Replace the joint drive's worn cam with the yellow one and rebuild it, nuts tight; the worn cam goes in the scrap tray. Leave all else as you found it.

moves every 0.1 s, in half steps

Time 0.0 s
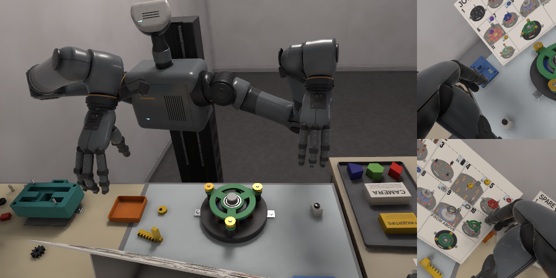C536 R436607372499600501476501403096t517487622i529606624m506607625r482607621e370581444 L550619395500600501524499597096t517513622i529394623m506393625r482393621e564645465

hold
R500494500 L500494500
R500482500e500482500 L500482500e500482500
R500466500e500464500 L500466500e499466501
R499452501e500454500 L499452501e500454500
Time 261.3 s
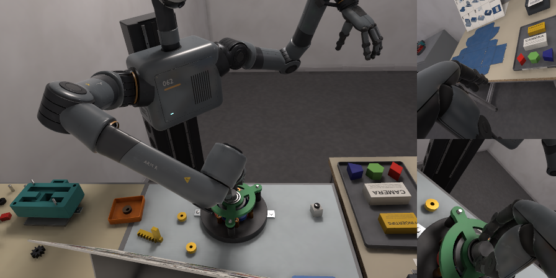C536 R499646386502600501507499600021t517529623i525566624m506566625r486543556e421568378 L609599489499600500445499583096t517513622i529394623m506393625r482393621e567625547

R501496504500498500500
R498496504499504499500
R497496503499510499500
R496496501500514500500
R496498501500514500500
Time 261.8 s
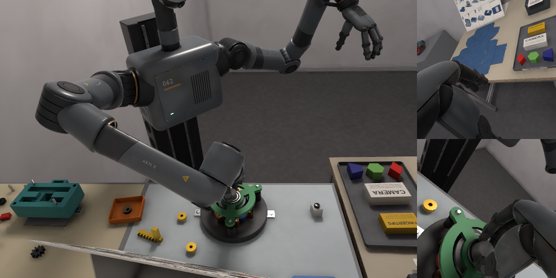C536 R498646386503600500512500599021t517528623i525566624m506566625r486543556e419568379 L609599489499600500445499583096t517513622i529394623m506393625r482393621e567625547

R497498500500514500500
R497498500500512500500
R497498497500508500500
R497498497500502500500
R500500497500496500500
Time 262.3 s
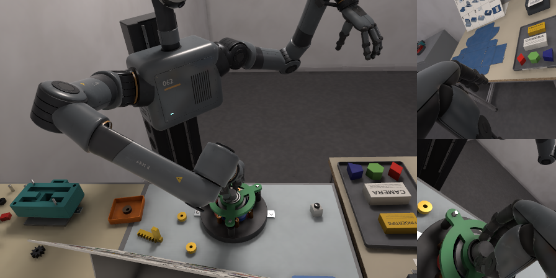C536 R498646386503600500520500598021t516529623i525566624m506567625r486543556e417568379 L609599489499600500445499583096t517513622i529394623m506393625r482393621e567625547

R501500499500490500500
R500500500500488500500
R500498503500492500500
hold
hold
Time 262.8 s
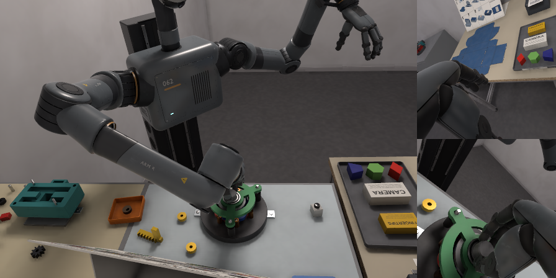C536 R498646386503600500513500599021t517528623i525566624m506566625r486543556e419568378 L609599489499600500445499583096t517513622i529394623m506393625r482393621e567625547

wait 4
R499496501
hold
hold
R499512501
R499524501
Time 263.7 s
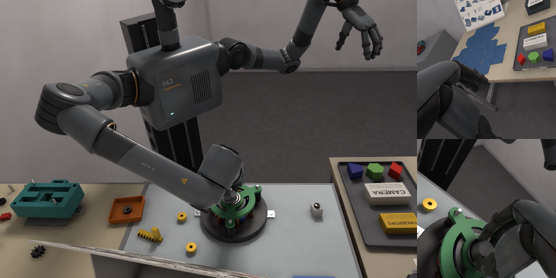C536 R498648386503600500513500599021t517528623i525566624m506566625r486543556e419569378 L609599489499600500445499583096t517513622i529394623m506393625r482393621e567625547

R500518500
hold
hold
hold
R499500501t501512497i500494499m500493498
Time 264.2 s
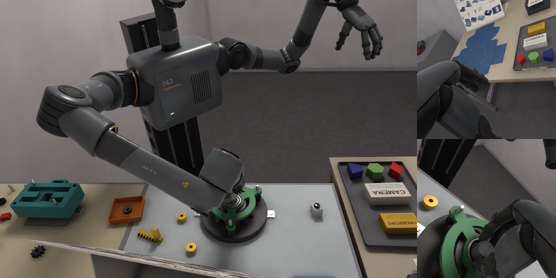C536 R498650386503600500513500599021t517528623i525566624m506566625r486543556e419570378 L609599489499600500445499583096t517513622i529394623m506393625r482393621e567625547

Rt500501500i500499500m500499500
Rt500499500i500501500m500501500
Rt500499500i500502500m500502500
Rt500499500i500502500m500502500
Rt500498500i500503500m500503500
Rt501491500i501509500m500509499r500498504
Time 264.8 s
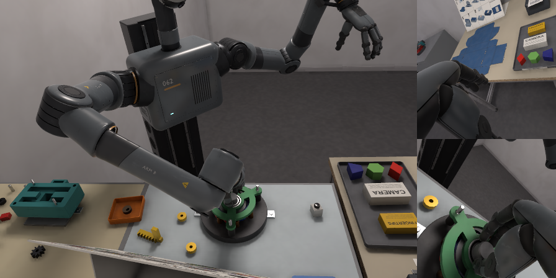C536 R498650386503600500513500599027t516525623i526569624m506570625r486543556e419570378 L609599489499600500445499583096t517513622i529394623m506393625r482393621e567625547

Ri501508500m500508499r500499505
Rt500493500m500505500r500499505
Rr500499506
hold
Rr500499504
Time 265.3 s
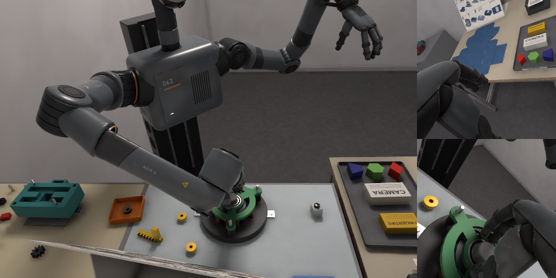C536 R498650386503600500513500599044t517516623i526577624m506577625r487541564e419570378 L609599489499600500445499583096t517513622i529394623m506393625r482393621e567625547

hold
hold
R500488500r500500501
R500468500
R494454500500494500500e494476508
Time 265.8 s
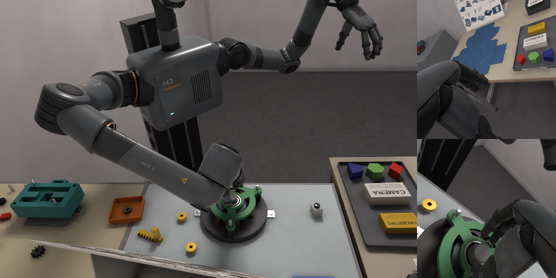C536 R498645386503600500512500599044t517516623i526577624m506577625r487540567e419569378 L609599489499600500445499583096t517513622i529394623m506393625r482393621e567625547

R482452501501484501500
R456466500500470503500
R421488497499456501500
R397504495500448503500
R390510496500446503500
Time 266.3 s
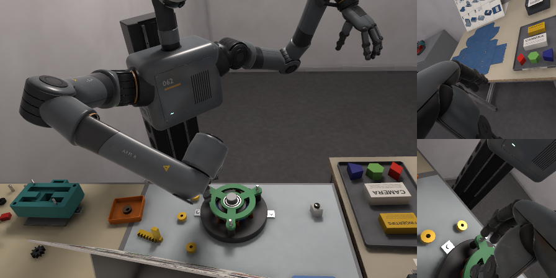C536 R480640385502600501477500597044t517516623i526577624m506577625r487540567e411565380 L609599489499600500445499583096t517513622i529394623m506393625r482393621e567625547

R397522497498448504500e456496511
R410546496498452504500e469502507
R438562498498462504500
R466566499500476503500
R489550500500488503500
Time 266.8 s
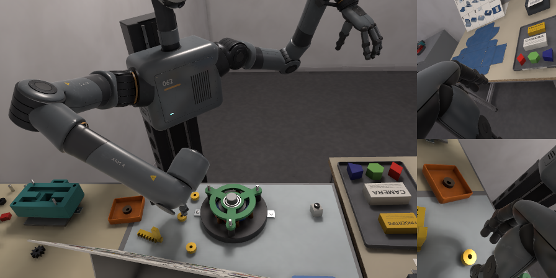C536 R463652384501600500447500585044t517516623i526577624m506577625r487540567e404567381 L609599489499600500445499583096t517513622i529394623m506393625r482393621e567625547

R497524500
hold
hold
hold
R499520501
